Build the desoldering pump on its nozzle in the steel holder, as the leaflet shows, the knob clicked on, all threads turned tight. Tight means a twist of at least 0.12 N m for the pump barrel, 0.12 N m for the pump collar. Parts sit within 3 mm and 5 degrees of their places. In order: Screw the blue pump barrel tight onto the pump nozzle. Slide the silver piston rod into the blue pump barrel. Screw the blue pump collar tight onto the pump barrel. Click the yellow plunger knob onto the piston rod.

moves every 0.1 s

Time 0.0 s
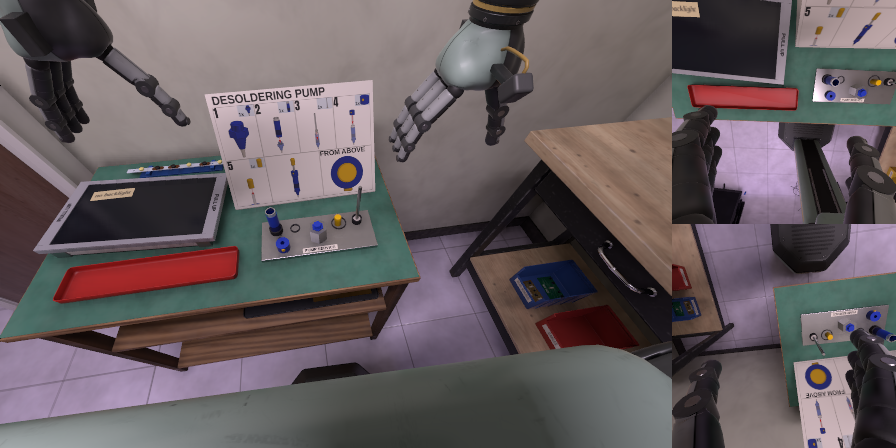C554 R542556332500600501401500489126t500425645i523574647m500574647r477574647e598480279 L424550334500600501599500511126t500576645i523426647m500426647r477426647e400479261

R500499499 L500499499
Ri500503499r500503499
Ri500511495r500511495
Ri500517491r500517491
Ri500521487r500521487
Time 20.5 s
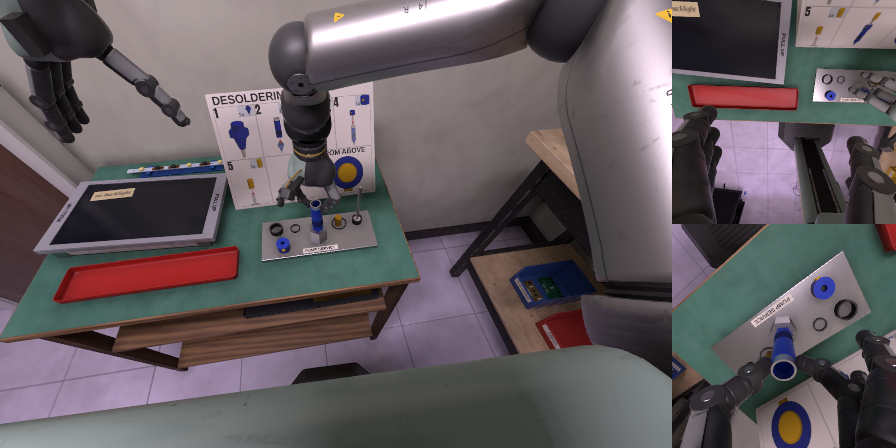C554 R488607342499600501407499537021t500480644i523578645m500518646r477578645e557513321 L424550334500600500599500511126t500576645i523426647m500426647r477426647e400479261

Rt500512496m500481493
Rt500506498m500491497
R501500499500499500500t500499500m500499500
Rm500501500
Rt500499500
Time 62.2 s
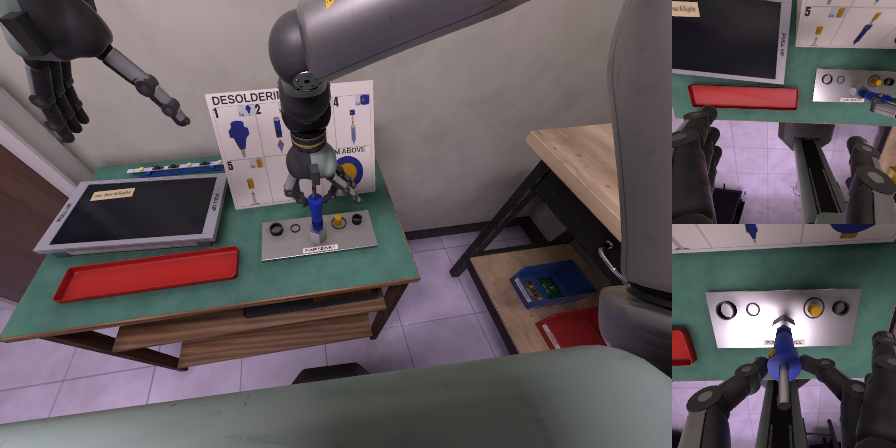C554 R488602342499600501599500511027t500477644i523590639m500522646r477590639e552497312 L424550334500600500599500511126t500576645i523426647m500426647r477426647e401479261

R501500499500557501500t500512496i500496503m500481493e505513509
R501500499500557500500i500495503m500483494r500498501
R500500499500557500500t500511497i500496502m500484495r500498501
R500500499500556501500t500510497i500499500r500497501
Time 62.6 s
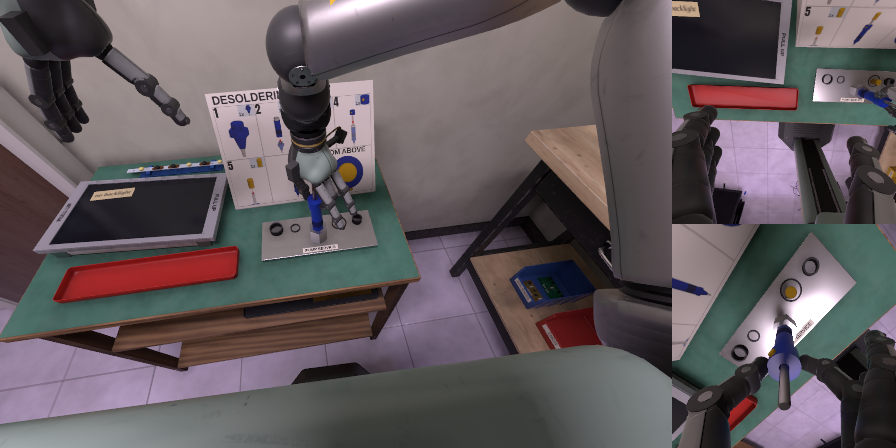C554 R488602342499600501574501432027t500477644i523585642m500522646r477586642e555503315 L424549334500600500599500511126t500576645i523426647m500426647r477426647e401479261

R500500499500557501500i500499501
R500500499500557500500i500496502m500485495r500497502e502512507
R500500499500557500500i500497501r500495502
R500500499500557500500t500510497i500501499r500496502e499504502
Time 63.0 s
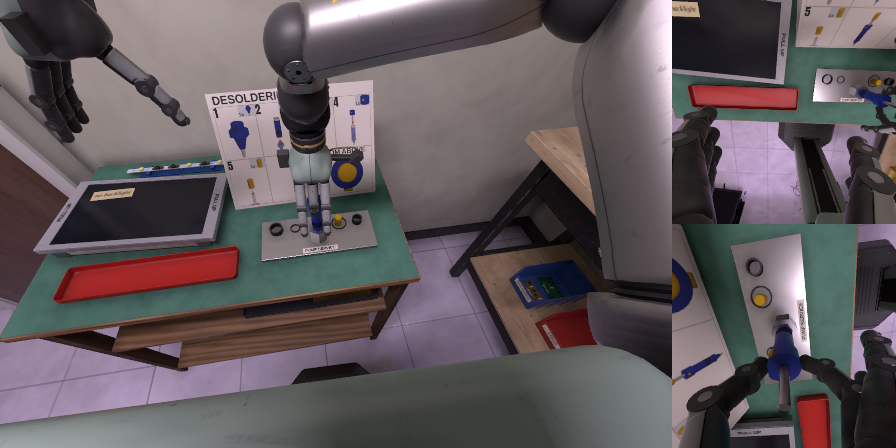C554 R488602342499600501498501400027t500477644i523582644m500522646r477580644e556509319 L424550334500600500599500511126t500576645i523426647m500426647r477426647e400479261

R501500499500556501500i500499500m500486496r500498501e500502501
R501500499500557501500i500497501r500498501e499499500
R501500499500557500500
R501500499500557500500t500509497i500496502r500499500e498502501
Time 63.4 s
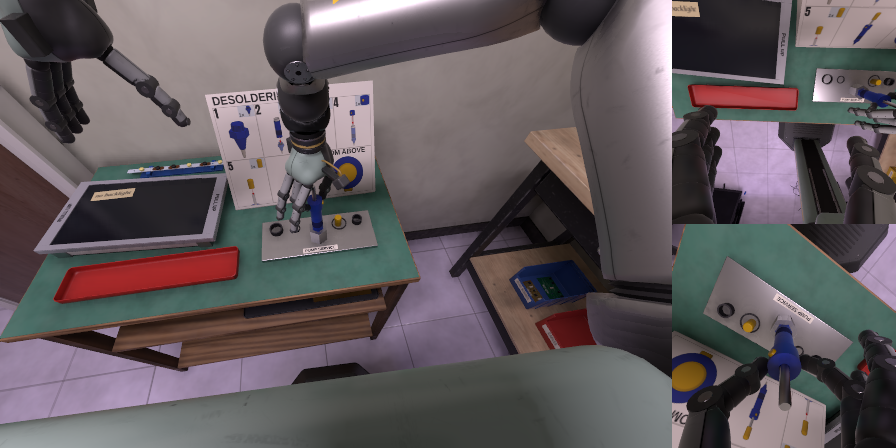C554 R488602342499600501424500435028t500477644i523580644m500522646r477578645e557509319 L424550334500600500599500511126t500576645i523426647m500426647r477426647e400479261

R500500499500553501500e499500499
R501500499500548501500
R501500499500529500500m500486496
R501500500500511500500r500499500
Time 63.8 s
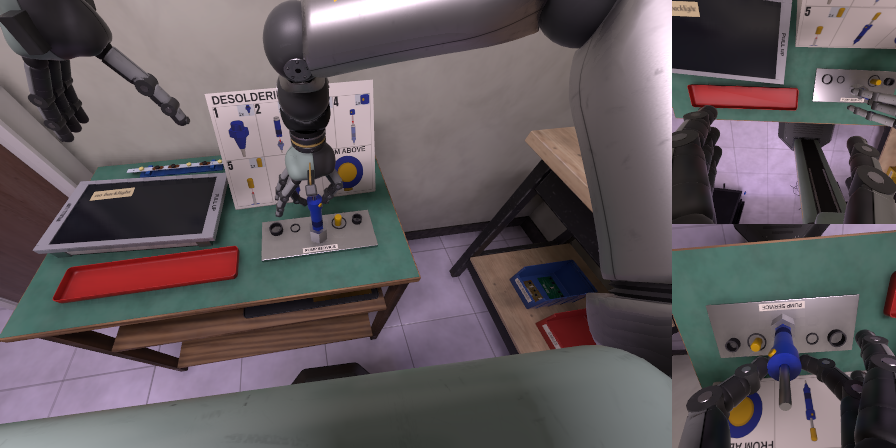C554 R488602342500600501401500486028t500477644i523578645m500522646r477578645e557510319 L424549334500600500599500511126t500576645i523426647m500426647r477426647e401479261

hold
hold
R501500499500499500500t500507498m500489497
R501500499500498500500t500502499m500496499
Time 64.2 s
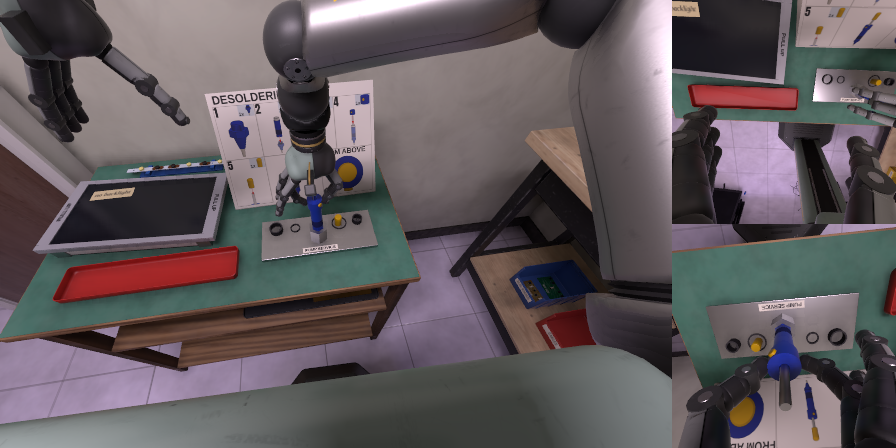C554 R488602342499600501401500486028t500477644i523578645m500522646r477577645e557510319 L424549334500600500599500511126t500576645i523426647m500426647r477426647e401479261

Rt500499500m500501500
hold
Rt500499500m500501500
R501500499500497500500t500499500m500501500
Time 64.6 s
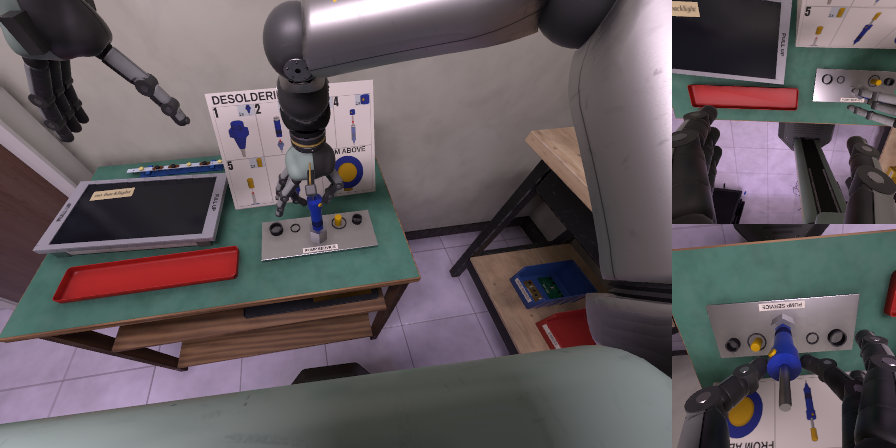C554 R488602342499600501401500484031t500475644i523578645m500524646r477577645e557510319 L424549334500600500599500511126t500576645i523426647m500426647r477426647e401479261

R501500499500481500500t500497500m500503500
R501499499500463500500t500493500i500508496m500506500r500509496e496490495
R501499499500452500500i500514492r500517491
R501498499500449500500i500519488r500514492
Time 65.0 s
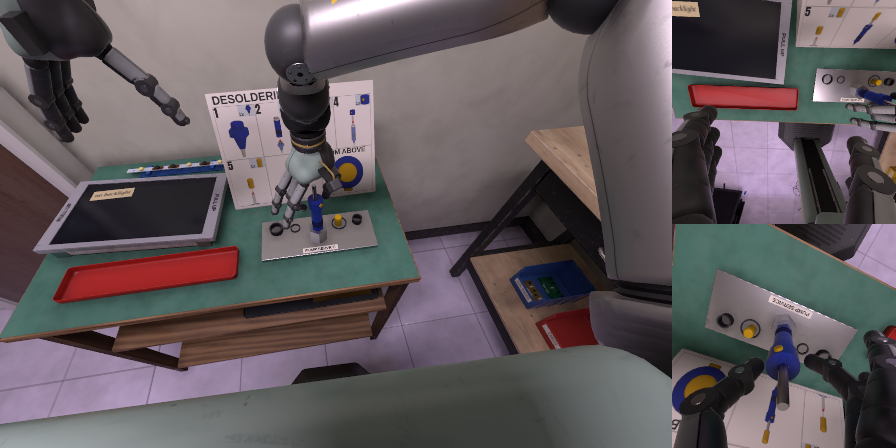C554 R488602342499600501425500434042t500469644i523587641m500529646r477588640e556507318 L424549334500600500599500511126t500576645i523426647m500426647r477426647e401479261

R501499498500448500500i500513491r500513491
R501499499501447500500i500511492m500501500r500511492e495487492
R502499499501448500500i500507494
R502498499500447500500i500505496r500506495
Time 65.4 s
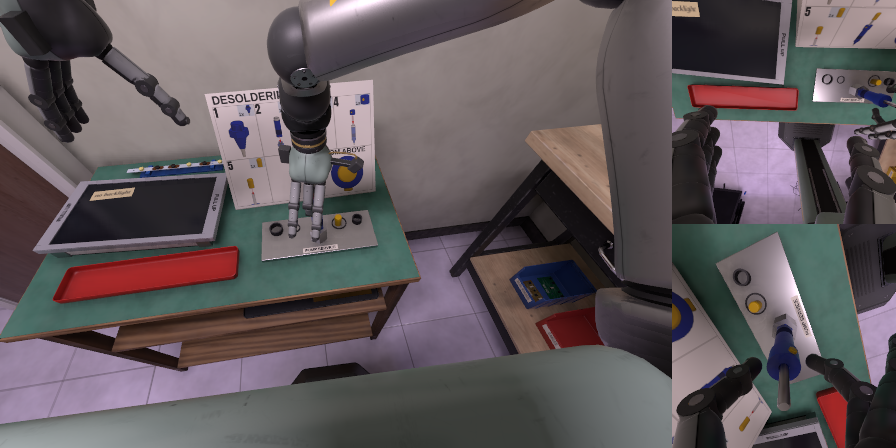C554 R488602342499600502483501401045t500468644i523600632m500530646r477600631e554501314 L424549334500600500599500511126t500576645i523426647m500426647r477426647e401479261

R501499499500447500500e493488492
R501499499500447500500
R502499499500448500500i500501499
R501499499500447500500
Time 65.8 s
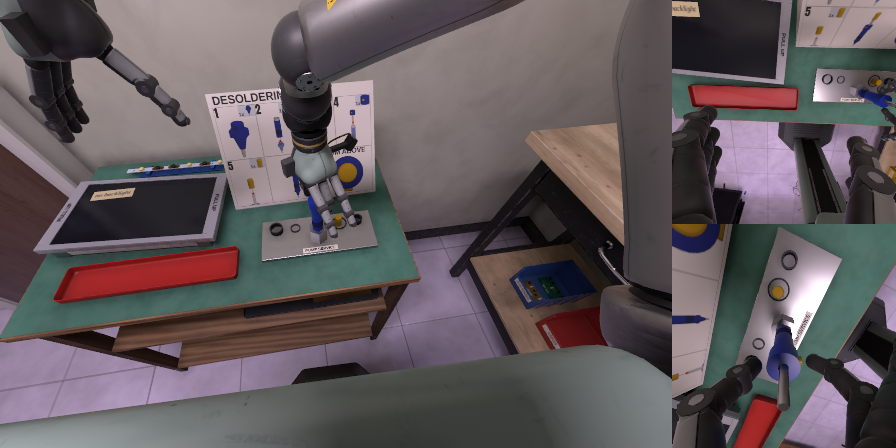C554 R488602342499600501566501425045t500468644i523602629m500530646r477602629e552496311 L424550334500600500599500511126t500576645i523426647m500426647r477426647e401479261

R501499499501447500500e490488490
R501499499501448500500
R501499499500447500500e495496496
R501499499500448500500e500503501
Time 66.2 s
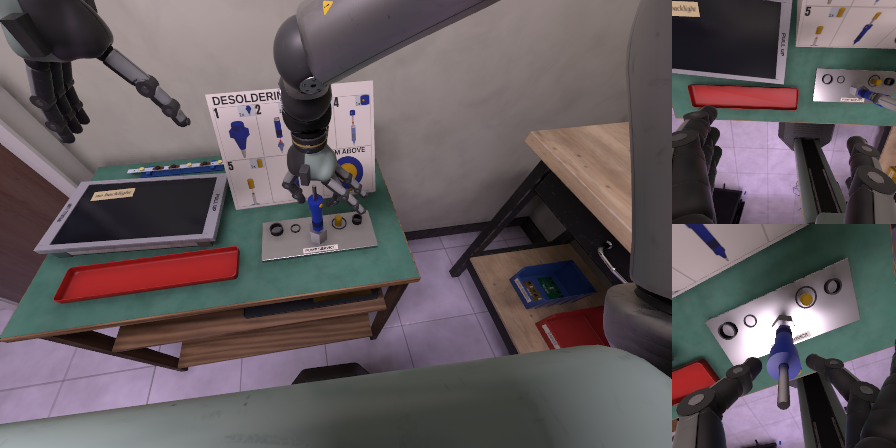C554 R488602342499600501600501493045t500468644i523603629m500530646r477602629e549492307 L424550334500600500599500511126t500576645i523426647m500426647r477426647e401479261

R501500500500447500500e500502501
R502499500500447500500e500502502
R501499499501451500500
R501499498501458500500e500503503
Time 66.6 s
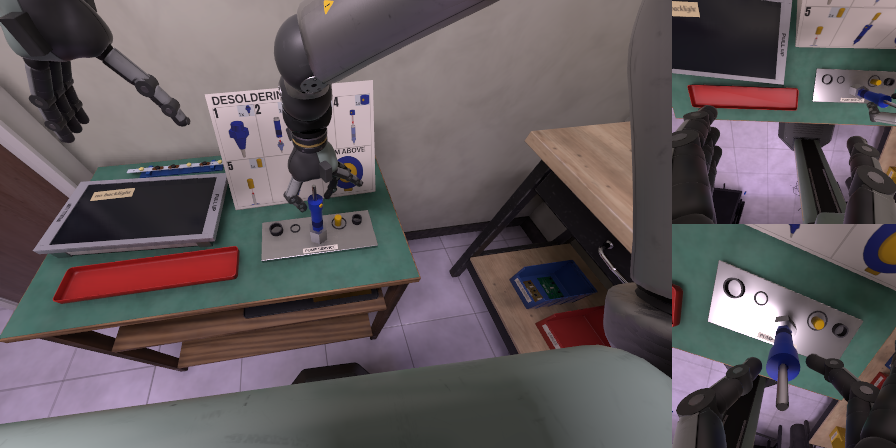C554 R488602342499600502578500563045t500468644i523603629m500530646r477602629e549492307 L424550334500600500599500511126t500576645i523426647m500426647r477426647e400479261

R501499499500475500500
hold
R501500499500499500500
hold
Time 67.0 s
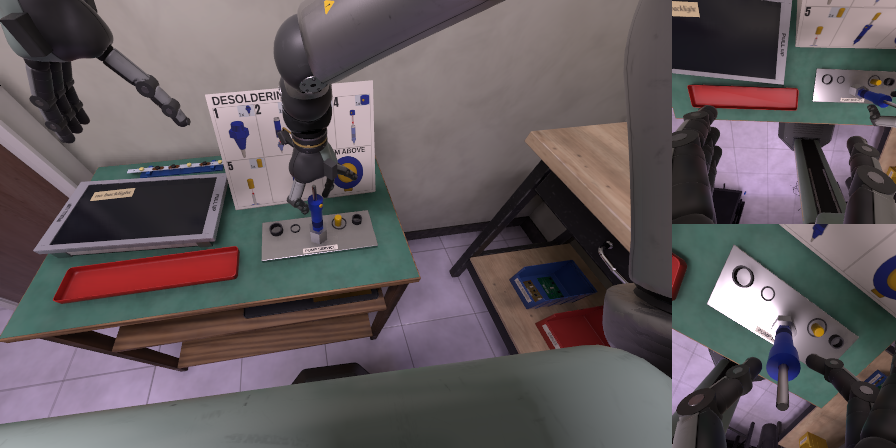C554 R488602342499600501568500574045t500468644i523603629m500530646r477602629e549493308 L424550334500600500599500511126t500576645i523426647m500426647r477426647e400479261

R501499499
hold
hold
R502499500
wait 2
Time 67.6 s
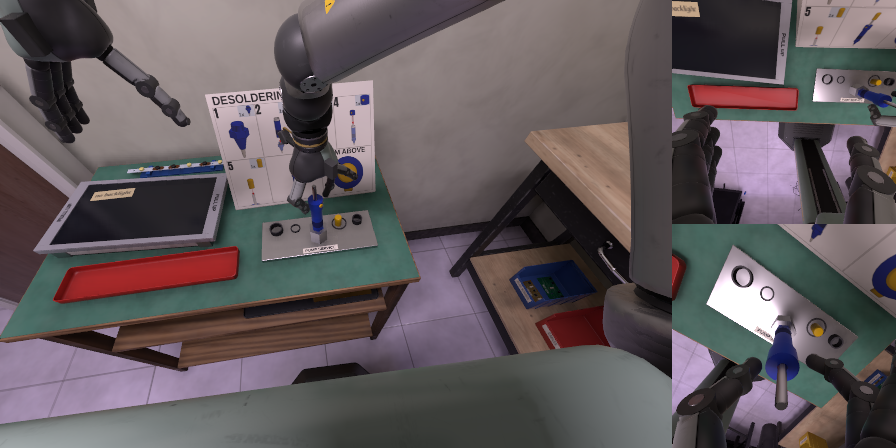C554 R489602342499600501568500573045t500468644i523603629m500530646r477602629e550493308 L424550334500600500599500511126t500576645i523426647m500426647r477426647e400479261

hold
Rt500503500m500497500
R500499499t500504500m500495500
hold
Rt500504500m500495500
Rt500504500m500496500
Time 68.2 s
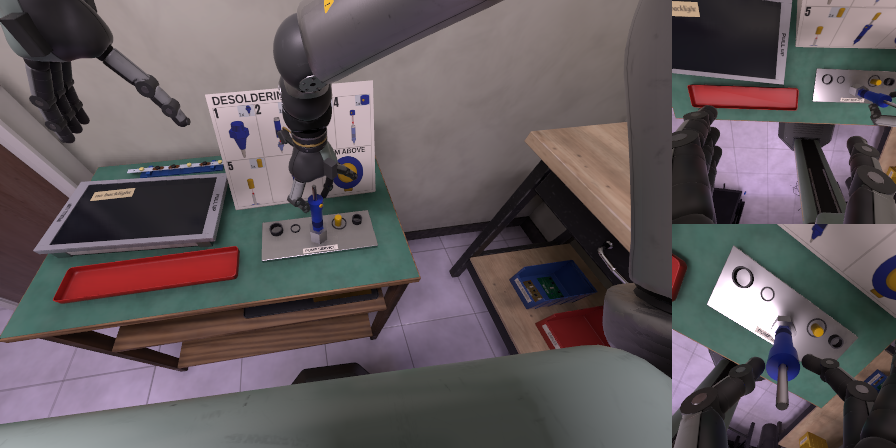C554 R488602342499600501568500573036t500472644i523603629m500525646r477602629e549493308 L424550334500600500599500511126t500576645i523426647m500426647r477426647e400479261

Rt500504500m500496500
Rt500504500
Rt500508498i500498502m500487496r500498502
Rt500516494i500494505m500474489r500495504
Rt500520492m500468485r500494505
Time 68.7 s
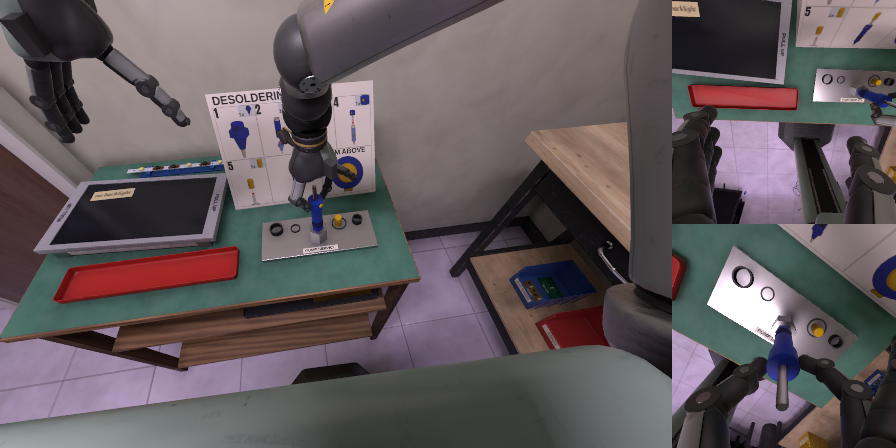C554 R488602342499600501568500573028t500476644i523600632m500521646r477600631e549493308 L424550334500600500599500511126t500576645i523426647m500426647r477426647e400479261

R501500499500510500500t500517494i500494505m500473489r500494505
R501500499500529500500i500494505m500475490r500494505
R501500498500545500500t500511497i500494505m500483494r500493505
R501500498500552500500t500508498i500493505m500487496r500493504
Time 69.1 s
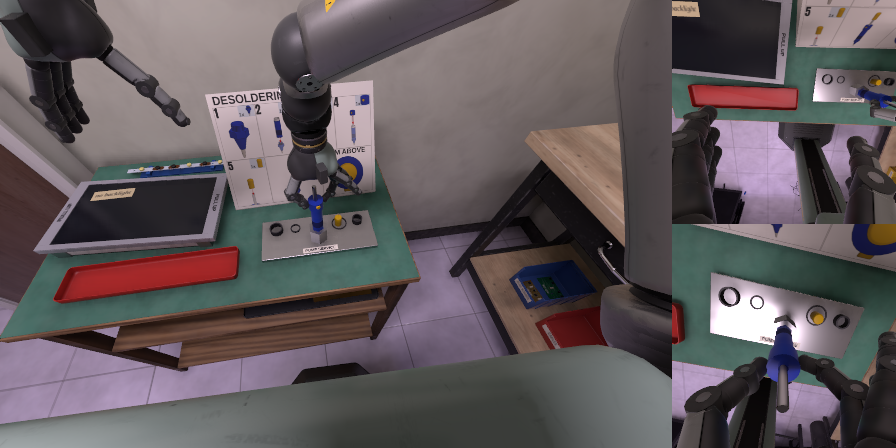C554 R488602342499600501594500534028t500475644i523593637m500521646r477592637e551495310 L424550334500600500599500511126t500576645i523426647m500426647r477426647e400479261

R501500498500554500500t500509498i500493504m500486496r500493504
R501500498500554500500t500511497i500495503m500484495r500493504
R501500498500554501500t500512497i500494503m500482494r500493504
R501501499500554501500t500513496i500494503m500481493r500493504
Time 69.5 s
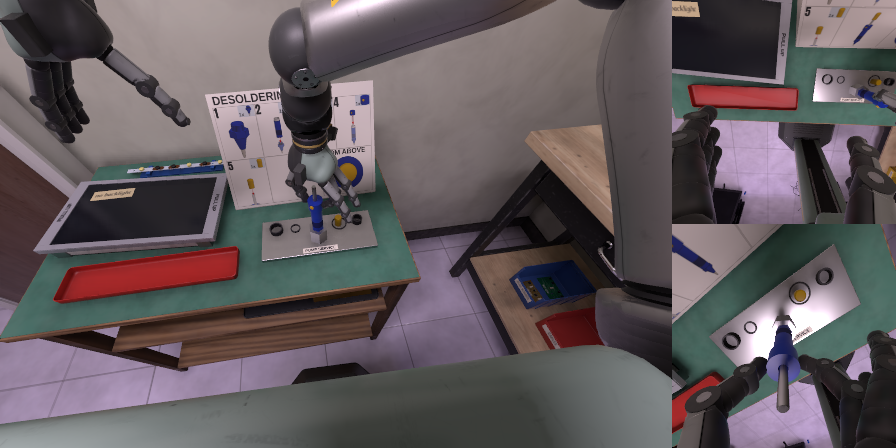C554 R488602342499600501593501464028t500475644i523587641m500521646r477585641e555501315 L424550334500600500599500511126t500576645i523426647m500426647r477426647e400479261

R501500499500554500500t500512497i500494503m500482494r500493503e502513507
R500500499500554500500t500511497i500494503m500483494r500495503
R500500498500554500500
R500501499500555500500t500510497i500496501m500484495
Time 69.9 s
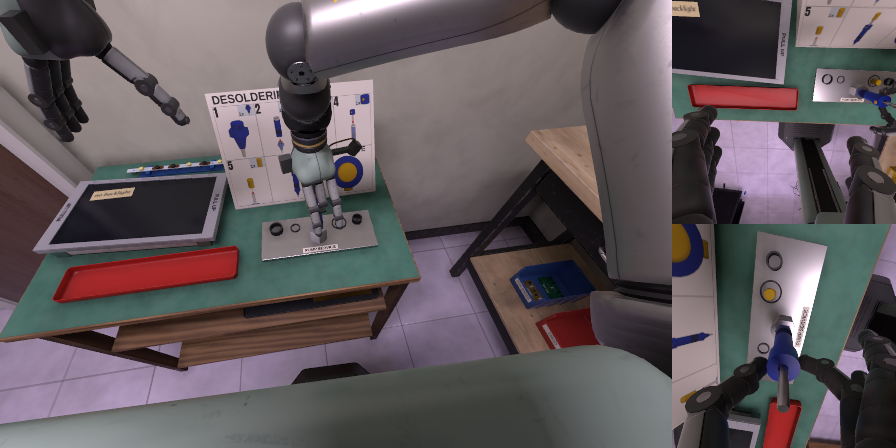C554 R488602341499600501530501405028t500475644i523579645m500521646r477579645e557507318 L424549334500600500599500511126t500576645i523426647m500426647r477426647e401479261

R500501499500555500500i500498501e499507504
R500500499500555500500m500485495e498501501
R500500499500554500500e499503502
R500501499500554501500e498500500
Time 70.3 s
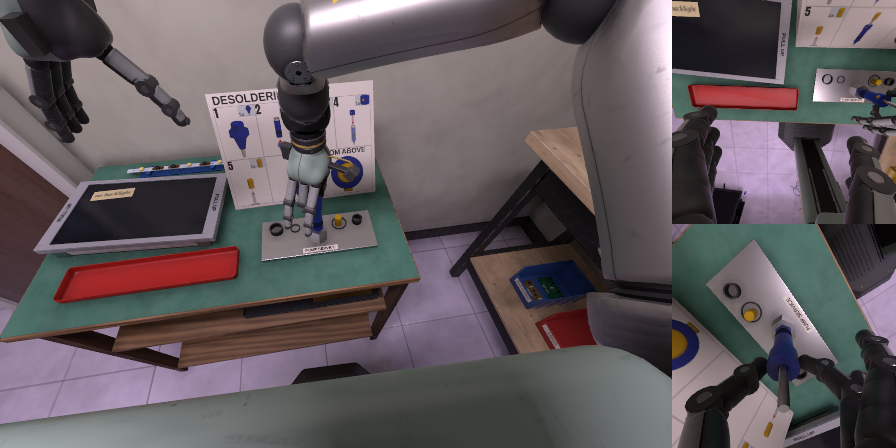C554 R488602342500600501451501413028t500475644i523578645m500521646r477578645e557509319 L424550334500600500599500511126t500576645i523426647m500426647r477426647e401479261

R500501500500555501500
R500500500500554500500e498502501
R501500500500555500500e498502501
R501500500500554500500e498498499
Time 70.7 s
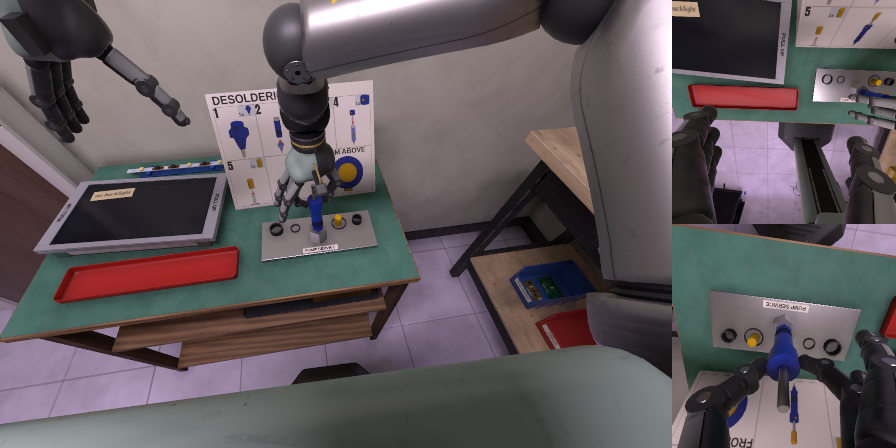C554 R488602342500600501403500476028t500475644i523578645m500521646r477578645e556509319 L424550334500600500599500511126t500576645i523426647m500426647r477426647e401479261

R501501499500553501500e499500500
R500500499500550501500e499501500
R501500499500537500500e498498499
R501500500500518500500
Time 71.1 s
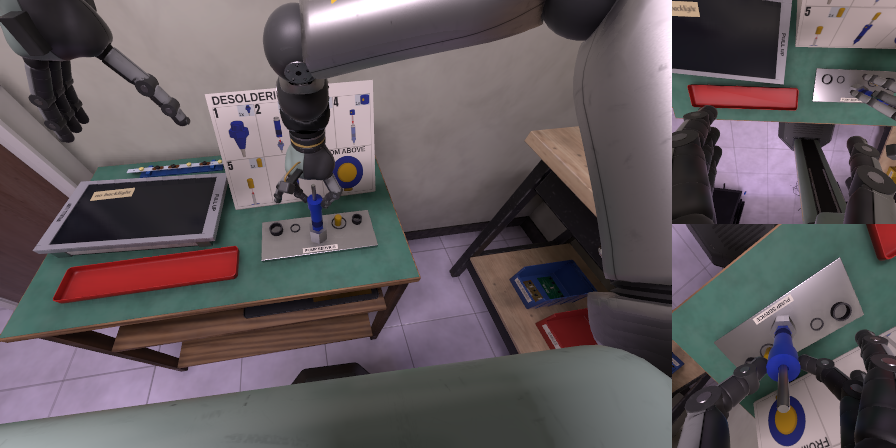C554 R488602342500600501407499537028t500475644i523578645m500521646r477578645e556508318 L424550334500600500599500511126t500576645i523426647m500426647r477426647e400479261

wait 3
Rt500505499m500492498
R501500499500499500500t500499500m500499500
Rm500501500
hold
Rt500499500m500501500
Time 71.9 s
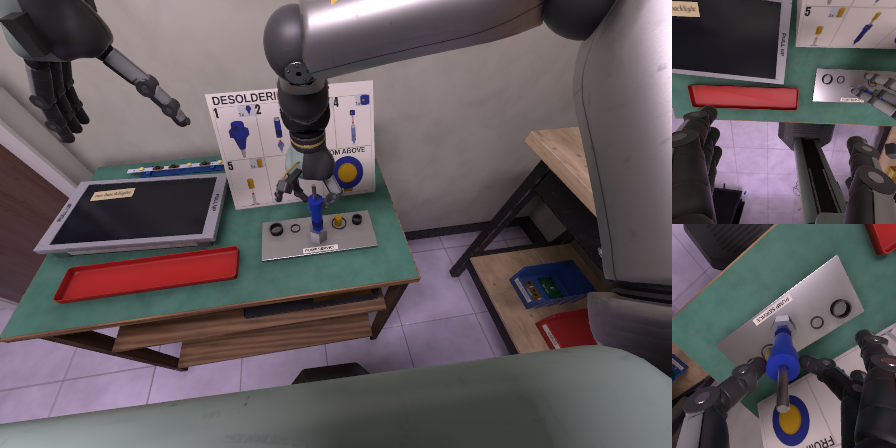C554 R488602342500600501407499538031t500474645i523578645m500523646r477578645e556508318 L424550334500600500599500511126t500576645i523426647m500426647r477426647e400479261

R501500499500496500500t500499500m500501500
R501500499500479500500t500495500i500502499m500505500r500502499
R501499499500461500500t500493500i500513493m500508500r500513493e497490494
R501498499500451501500t500495500i500517490m500506500r500514492
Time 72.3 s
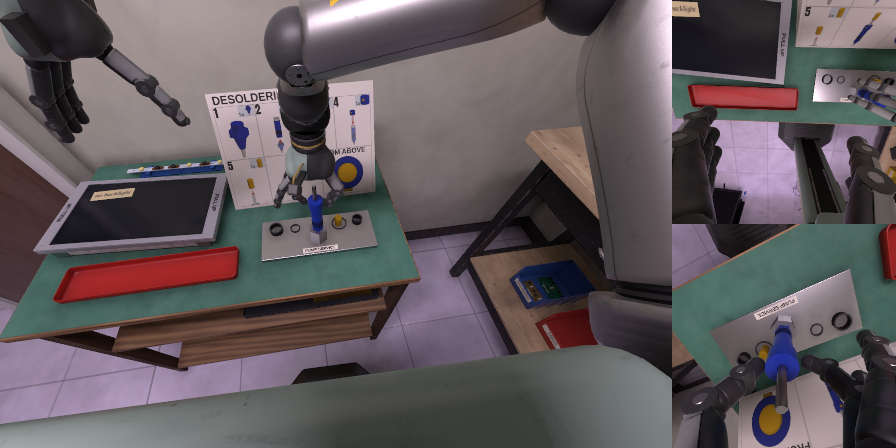C554 R488603342500600501402500517036t500471645i523579645m500526646r477579645e555506317 L424550334500600500599500511126t500576645i523426647m500426647r477426647e400479261

R501498499500448500500i500517489r500514492
R502499499500446500500i500513491r500511492e494488492
R502499499500446500500i500509493r500510492
R501499499500446500500r500508493
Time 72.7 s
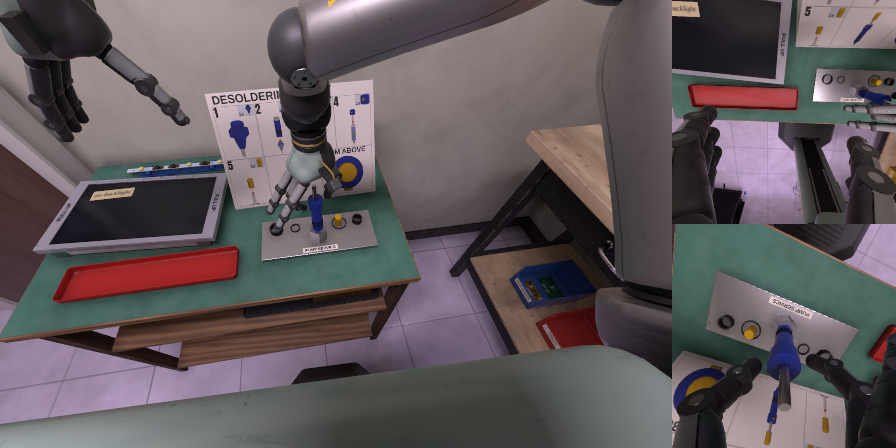C554 R488602342500600501424500435045t500468645i523600631m500530646r477597634e554500314 L424549334500600500599500511126t500576645i523426647m500426647r477426647e401479261

R501499499500446500500i500502498e493487491
R502499499500446500500i500503497
R502498499500446500500
R501499499500446500500r500501499e491489490
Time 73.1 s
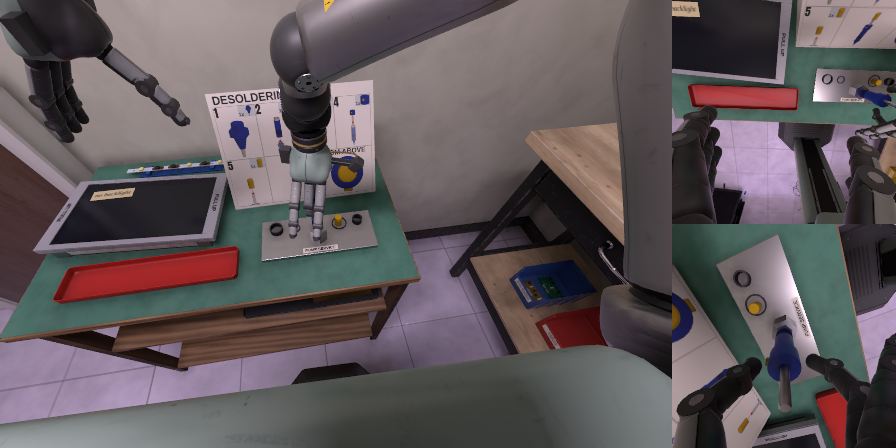C554 R488602342500600501494501400045t500468645i523600632m500530646r477602629e551495310 L424550334500600500599500511126t500576645i523426647m500426647r477426647e401479261

R501499499500446501500e494493493
R501499499500446500500e497497497
R502499500500446500500e499501501
R501500500500446500500e499500501
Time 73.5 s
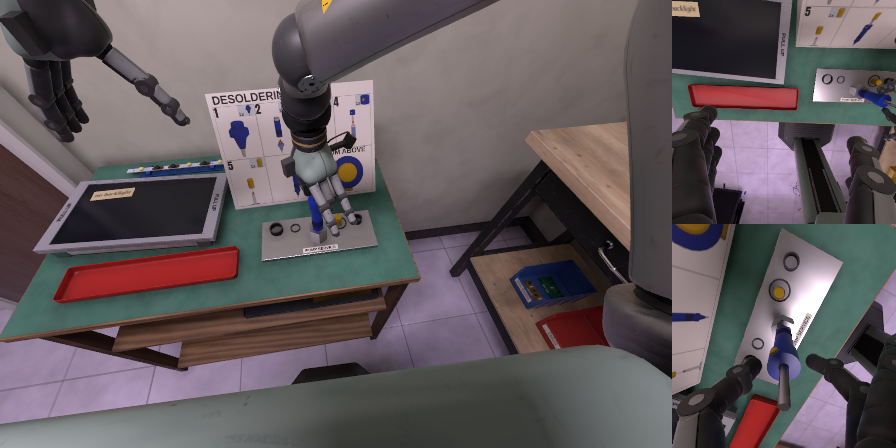C554 R488602342500600501568501427045t500468645i523600632m500530646r477602629e549493308 L424550334500600500599500511126t500576645i523426647m500426647r477426647e401479261

R501500499500446500500e499501501
R501499498500446500500e500501501
R501499498500447500500e499500500
R501499499500450500500e500502501
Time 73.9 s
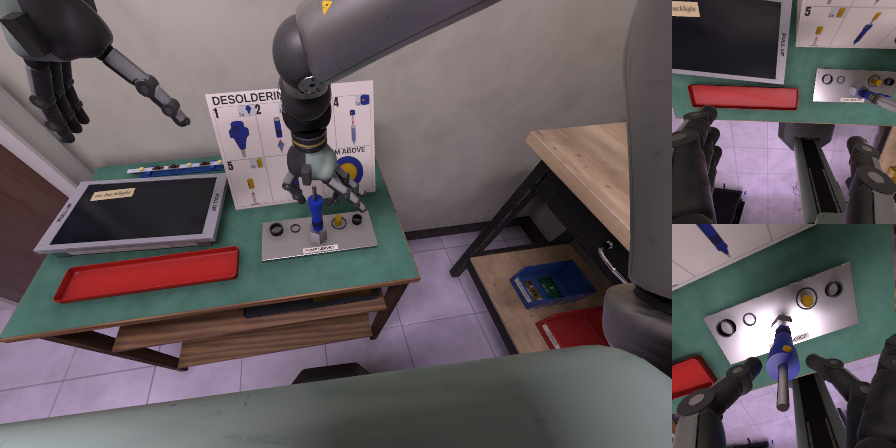C554 R488602342500600501600500498045t500468645i523600632m500530646r477603629e549492307 L424550334500600500599500511126t500576645i523426647m500426647r477426647e400479261

R501499499500457500500
R501499500500474501500
R501499499500490501500
hold
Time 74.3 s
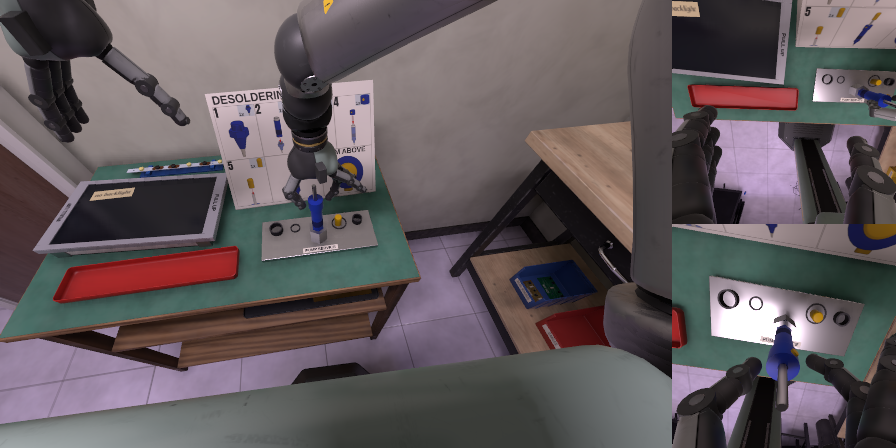C554 R488602342499600501592500539045t500468645i523600632m500530646r477603629e549492307 L424549334500600500599500511126t500576645i523426647m500426647r477426647e401479261

hold
Rt500501500i500503497m500498500
Rt500505500m500495500
R501500500
Rm500495500
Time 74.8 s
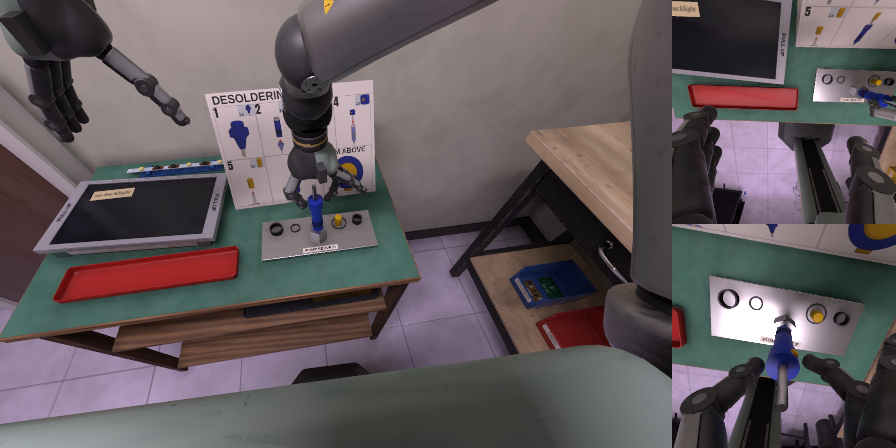C554 R488602342499600501592501539037t500471645i523599632m500526646r477603629e549492307 L424549334500600500599500511126t500576645i523426647m500426647r477426647e401479261

Rt500505500m500495500
hold
Rt500500501m500499500
Rt500505498i500502498m500491497r500498502
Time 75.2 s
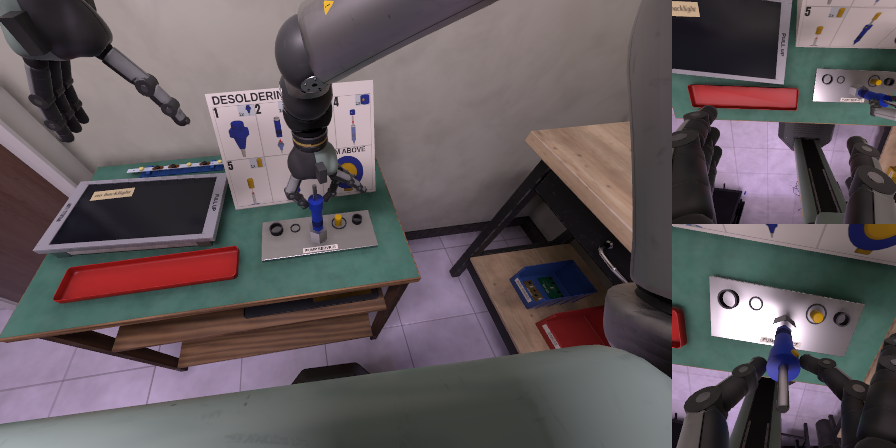C554 R488602342499600501592501539032t500473645i523599632m500523647r477603629e549492307 L424549334500600500599500511126t500576645i523426647m500426647r477426647e401479261

R501499499t500513496i500499500m500480493r500496504
Rt500518493i500496503m500474489r500494505
R501499499500504500500t500516494i500495504m500476490r500494505
R500499499500521500500t500516495i500496503m500477491r500494505
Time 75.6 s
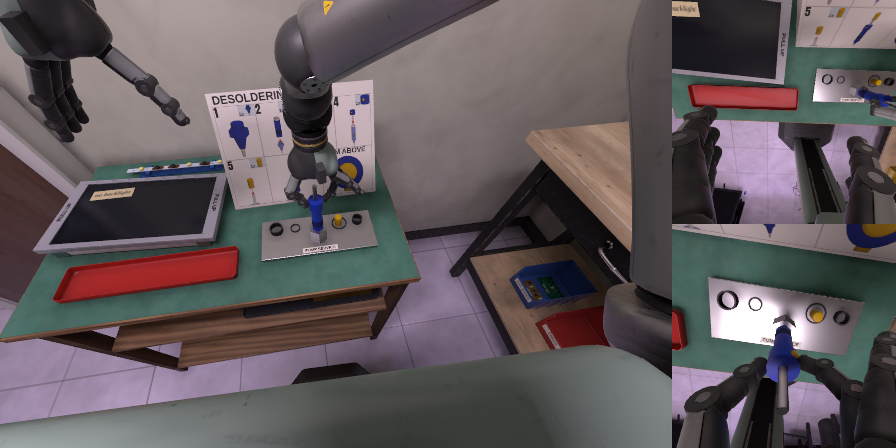C554 R488602342499600501594500534027t500475644i523592638m500520646r477597634e549492307 L424549334500600500599500511126t500576645i523426647m500426647r477426647e401479261

R500499499500541500500t500515496i500497502m500479492r500494505
R501499499500553500500t500514496r500493505
R501500498501557500500m500480493r500493505
R501500498501557500500t500513496i500501499m500482493
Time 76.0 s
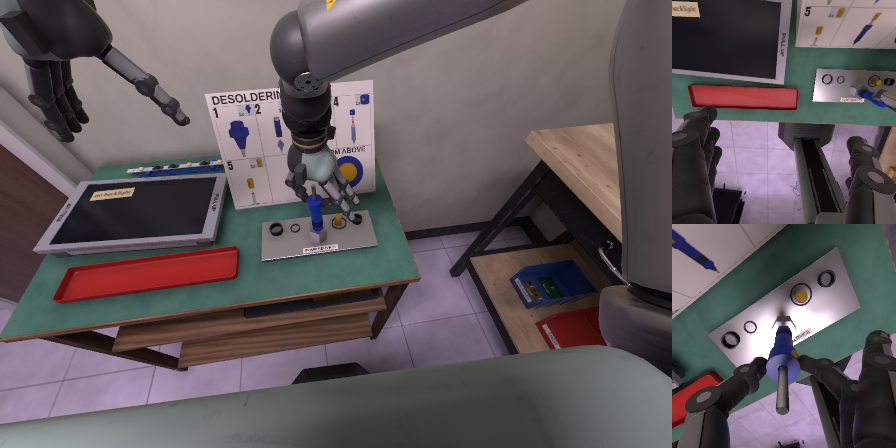C554 R488602342500600501591501458028t500475644i523587641m500521646r477589640e552497311 L424549334500600500599500511126t500576645i523426647m500426647r477426647e401479261

R500500498500557500500t500512496m500483494r500496503
R500500499500558500500t500511497r500498501e504514510
R500500499500558500500i500503498m500484495r500500499
R500500499500558500500
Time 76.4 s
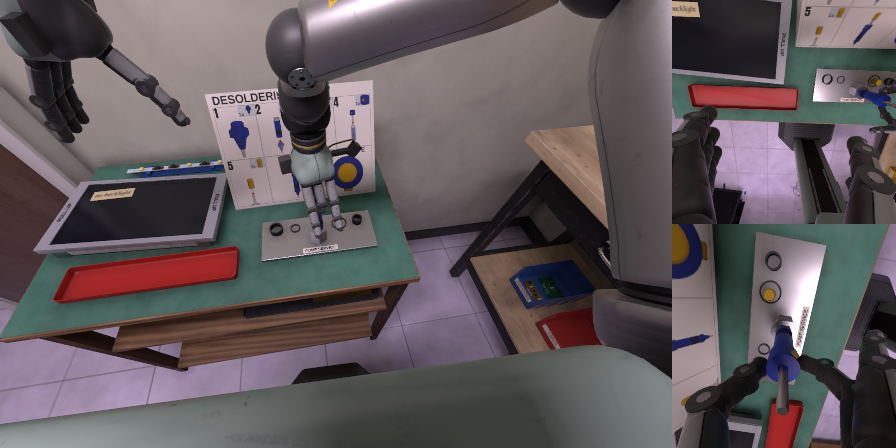C554 R488602342500600501527501404028t500475645i523585643m500521646r477584643e555503316 L424550334500600500599500511126t500576645i523426647m500426647r477426647e400479261

R500500499500558500500e503514508
R501500500500557500500m500485495
R500500500501558500500t500510497
R500500499501559500500e500504502
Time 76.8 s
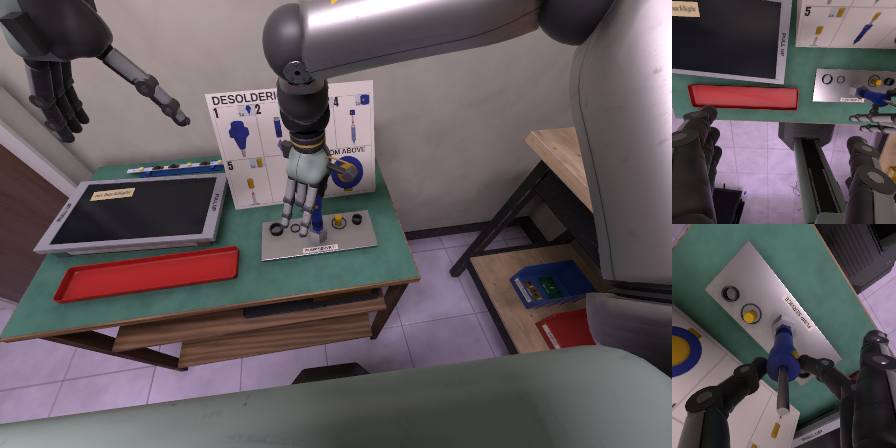C554 R488602342500600501444501417028t500475644i523586642m500521646r477583643e556509319 L424550334500600500599500511126t500576645i523426647m500426647r477426647e400479261

R501500499500558501500e499500500
R501500499500557501500e499498499
R501500500500558500500m500486495
R501500500500558500500e497500500
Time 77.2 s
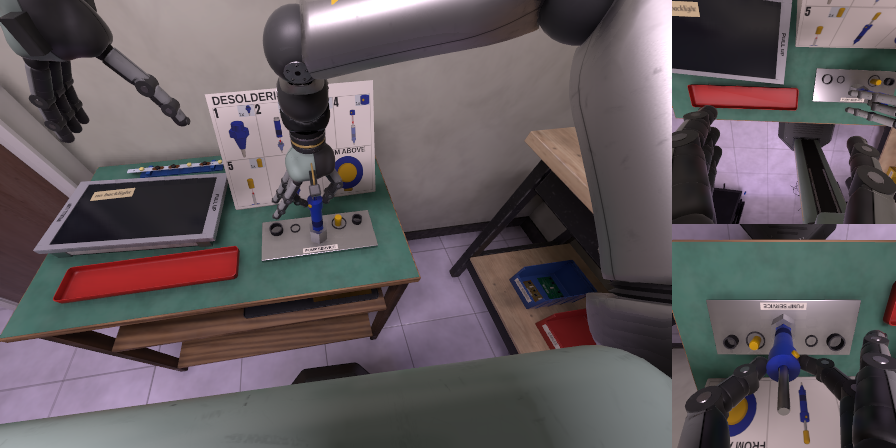C554 R488603342500600501401500488028t500475644i523586642m500521646r477583643e556509319 L424550334500600500599500511126t500576645i523426647m500426647r477426647e401479261

R501500500500558500500
R501500499500555500500e499501500
R501500499500549501500m500485495e499500500
R501499500501529500500
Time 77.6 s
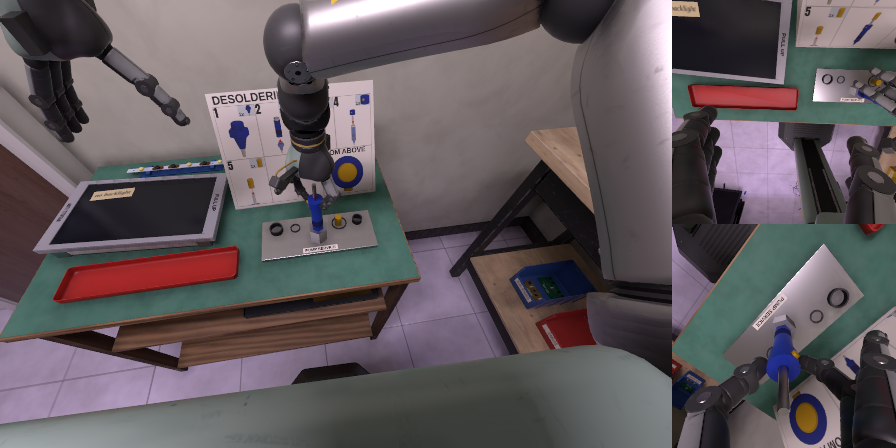C554 R488603342500600501419499559028t500475644i523586642m500521646r477583643e556509319 L424550334500600500599500511126t500576645i523426647m500426647r477426647e401479261

R501500499500511500500
R501500499
hold
Rt500508498i500502499m500488497r500504497
R501500499501499500500t500503499i500501500m500496499r500502499
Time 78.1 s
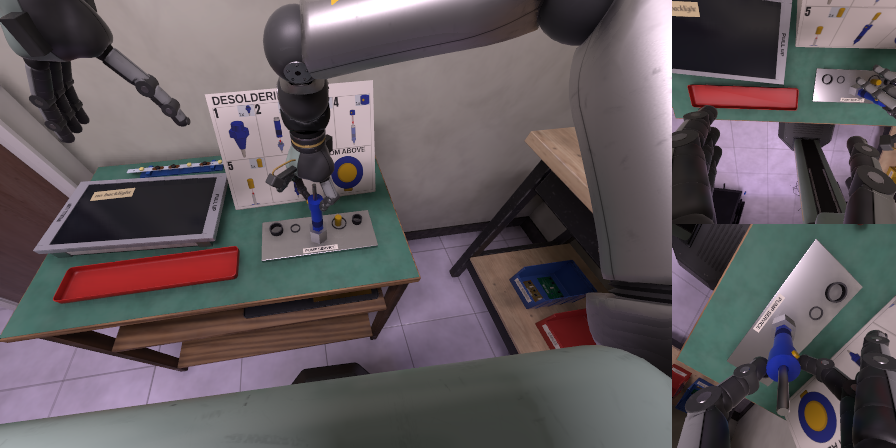C554 R488603342500600501422500562028t500475644i523586642m500521646r477583644e556509319 L424550334500600500599500511126t500576645i523426647m500426647r477426647e400479261

Rt500499500m500501500r500501500
R501500499500499500500
Rt500499500
Rt500499500i500501500m500501500
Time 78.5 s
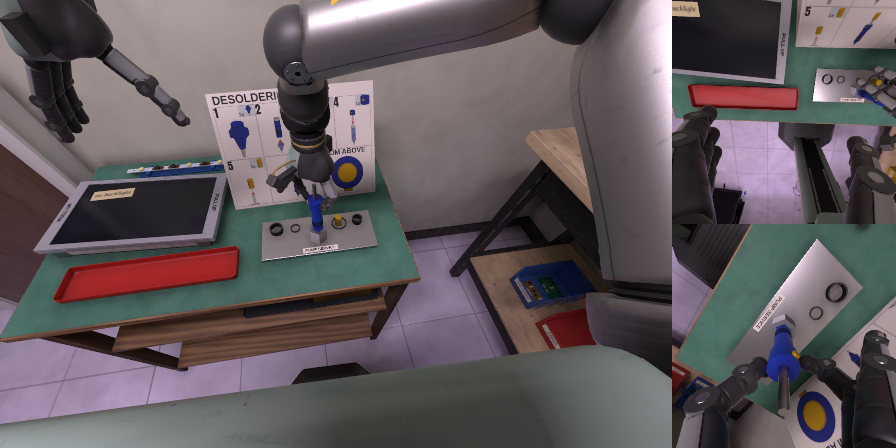C554 R488603342500600501421499561031t500474645i523585643m500523646r477584643e556509319 L424550334500600500599500511126t500576645i523426647m500426647r477426647e401479261

R501499499500496500500t500496500i500504498m500504500r500503498
R501499499500479500500t500493500i500508495m500508500r500508495
R501499499500460501500i500512492r500513491e497491495
R501499499500449501500t500497500i500507494m500504500r500513491
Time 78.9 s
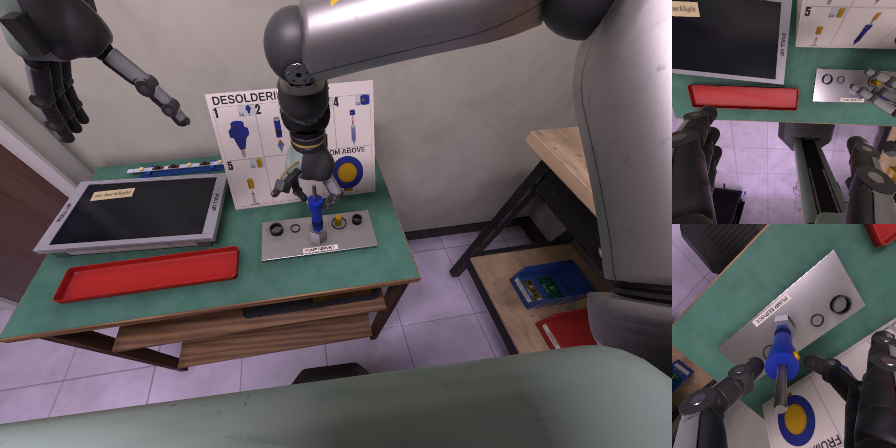C554 R488603342500600501406499535043t500469645i523592638m500529646r477591639e556507318 L424550334500600500599500511126t500576645i523426647m500426647r477426647e401479261

R501498499500445500500i500505496r500509493
R501499499500444500500i500504496e493487492
R501499499500444500500i500506495r500505496
R502499500500443500500i500505496
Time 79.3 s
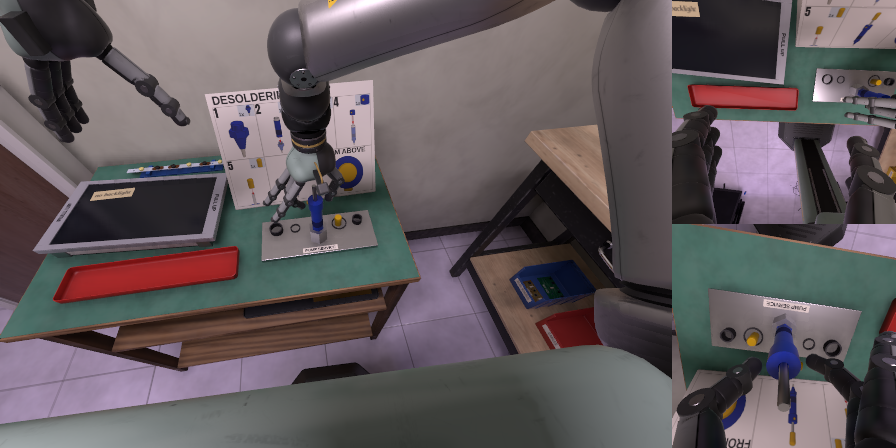C554 R488602342499600501411500454045t500468645i523594637m500530646r477600632e554501314 L424550334500600500599500511126t500576645i523426647m500426647r477426647e401479261

R502499499500444500500i500505496e493488491
R502499499500443500500r500502498
R501498499500443500500i500504497r500502498
R501499499500444500500i500504497e490488490
